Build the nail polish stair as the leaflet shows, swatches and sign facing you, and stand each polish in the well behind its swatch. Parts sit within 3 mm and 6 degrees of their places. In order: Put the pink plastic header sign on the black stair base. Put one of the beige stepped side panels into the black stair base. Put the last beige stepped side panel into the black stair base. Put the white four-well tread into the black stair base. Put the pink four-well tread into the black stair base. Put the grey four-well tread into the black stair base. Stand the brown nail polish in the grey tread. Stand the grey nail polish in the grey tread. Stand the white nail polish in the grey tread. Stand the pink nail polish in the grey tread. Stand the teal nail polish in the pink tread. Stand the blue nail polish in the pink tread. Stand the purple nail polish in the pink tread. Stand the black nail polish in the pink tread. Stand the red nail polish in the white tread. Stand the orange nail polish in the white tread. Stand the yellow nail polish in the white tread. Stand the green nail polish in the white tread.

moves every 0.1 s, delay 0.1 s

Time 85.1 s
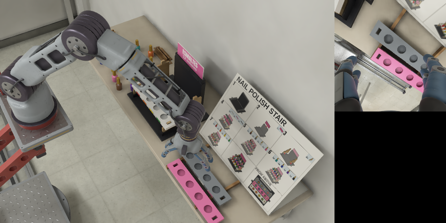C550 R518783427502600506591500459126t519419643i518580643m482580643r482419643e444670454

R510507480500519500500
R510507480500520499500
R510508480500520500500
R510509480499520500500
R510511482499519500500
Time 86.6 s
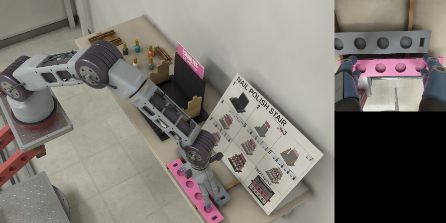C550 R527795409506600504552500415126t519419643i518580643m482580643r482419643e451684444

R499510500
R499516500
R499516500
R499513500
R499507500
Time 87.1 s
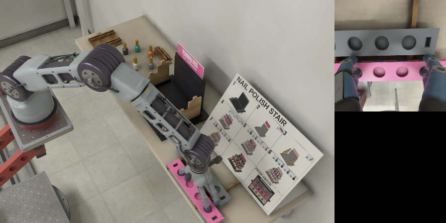C550 R527801409506600504552500415126t519419643i518580643m482581643r482419642e452687443

hold
R500504500500500500500
Rr500501501
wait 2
R499502501t500505503i500498502m500496502r500503502
R499500501t500508504i500494504m500493504r500506504
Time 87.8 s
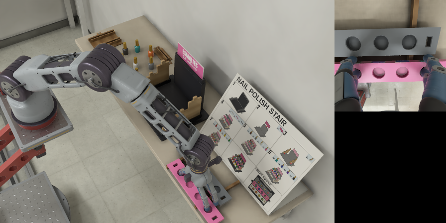C550 R527801409506600503552500415126t519420643i518580643m482581643r482419643e452687443

Rt500511503i500491504m500490504r500510504
R500501500t500509501i500489502m500487503r500512503
Ri500495501m500488503r500508503
Ri500496500m500503499r500509502
Ri500497500r500497499
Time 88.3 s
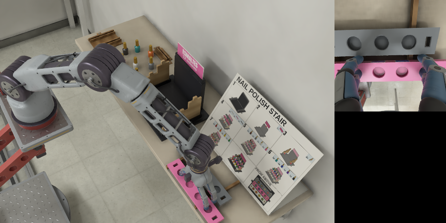C550 R527801409506600503552500415122t519432646i518570647m482577644r482424644e452687443

Rt500501501i500492502m500485505r500504502
Rt500511504i500469504m500459507r500528507
Rt500533506i500443496m500433500r500558506
Rt500539503i500440488m500426493r500568502
Rt500527501i500452489m500431495r500565503
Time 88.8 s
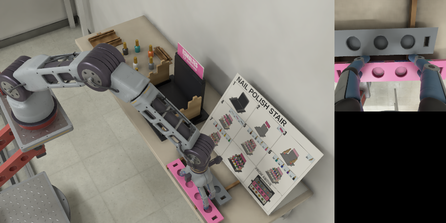C550 R528800408506600502552499414070t519461652i518547650m482571646r482423645e452687443

Rt500510500m500433495r500564504
Rt500495501i500463493m500441498r500557506
Rt500459493i500524495m500496501r500512502
R496501505t500453490i500528494m500495501r500514502
R497495504t500460489i500531493m500493502r500516503
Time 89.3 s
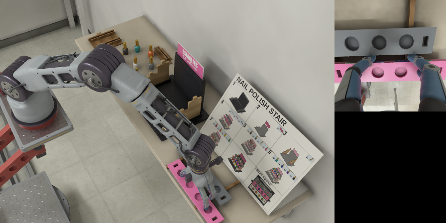C550 R527801409506600503552500415106t518438648i518559648m482574644r482425644e452687444

R499488503501497500500t500492497i500513496m500489503r500517503
R498482505500493500500t500506502i500498500m500486504r500518503
R496481511500489500500t500510504i500493502m500484505r500518504
R495481515500484500500i500494502m500482505r500519504
R494484518500481500500m500480506r500520505
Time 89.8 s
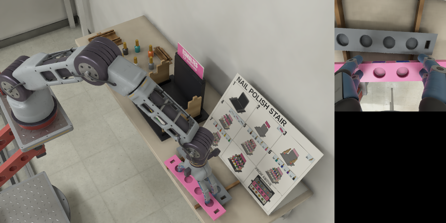C550 R526793413505600504564500423120t519433646i518568646m482576643r482427644e450681446

R493486520500480500500m500478506r500522505
R493487521500480500500m500476506r500523505
R493487521500480501500m500474506r500524506
R493488521500481501500m500473506r500526506
R493488522500481501500m500471506r500527506
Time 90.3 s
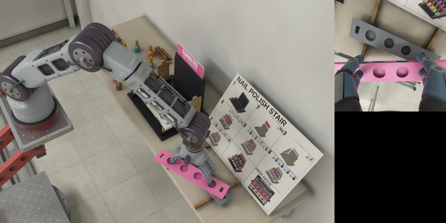C550 R522787423503600505586500450118t519433647i518567646m482575644r482427644e446673452

R492488522500480500500m500469506r500529506
R492489522500480500500m500468506r500530506
R493489522500480500500m500466506r500531506
R493489522500481501500m500465506r500533506
R492489521500481500500m500463506r500534506
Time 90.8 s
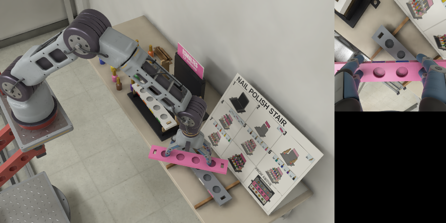C550 R518781435501600506598500482118t519433647i518567646m482574644r482427644e443667459

R493489521500480500500m500462505r500536506
R493488521500480500500m500460505r500537506
R493488522500480501500m500459505r500539505
R492488522500481500500m500458505r500541505
R493489522500481500500m500457504r500542505
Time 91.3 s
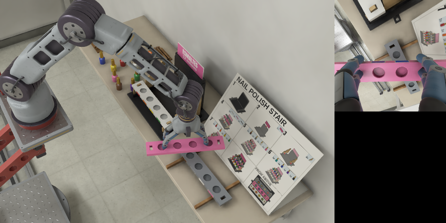C550 R515776446499600506599500517118t519433647i518567646m482574644r482426644e439661465

R493488521500481500500m500455504r500543505
R493488521500480500500m500454504r500545505
R493487521500480500500m500453504r500546504
R493488522500480500500m500452504r500548504
R493487521500481500500m500451504r500549504
